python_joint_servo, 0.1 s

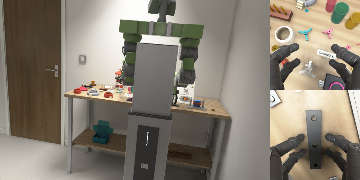R joints -7 -20 78 36 38 -114 71, 489 -144 15, 0 0 -100, 90 -44 0, 41, tips 18 -29 147, 18 29 146, -18 28 146, -18 -29 146. L joints 15 -22 68 72 31 -102 120, 568 330 149, 52 15 -84, 24 -97 -3, 64, tips 18 40 147, 18 -40 146, -18 -40 146, -18 40 147. Torso joints 814. Base. Camera -1416 -90 544, 96 15 -22, 17 -98 8
right.servo_j([-0.130, -0.352, 1.364, 0.621, 0.662, -1.998, 1.242])
right.gripper.move(0.041)
right.move_thumb(0.018, -0.029, 0.147)
right.move_index(0.018, 0.029, 0.146)
right.move_middle(-0.018, 0.028, 0.146)
right.move_ring(-0.018, -0.029, 0.146)
left.servo_j([0.260, -0.392, 1.185, 1.259, 0.543, -1.784, 2.093])
left.gripper.move(0.064)
left.move_thumb(0.018, 0.040, 0.147)
left.move_index(0.018, -0.040, 0.146)
left.move_middle(-0.018, -0.040, 0.146)
left.move_ring(-0.018, 0.040, 0.147)
torso.move(0.814)
base.move(0.000, 0.000, 0.000)

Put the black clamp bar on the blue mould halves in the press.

right.servo_j([-0.130, -0.347, 1.355, 0.618, 0.660, -1.991, 1.237])
right.gripper.move(0.042)
right.move_index(0.018, 0.029, 0.147)
right.move_middle(-0.018, 0.029, 0.147)
right.move_ring(-0.018, -0.029, 0.147)
left.servo_j([0.260, -0.389, 1.184, 1.255, 0.543, -1.784, 2.094])
left.gripper.move(0.065)
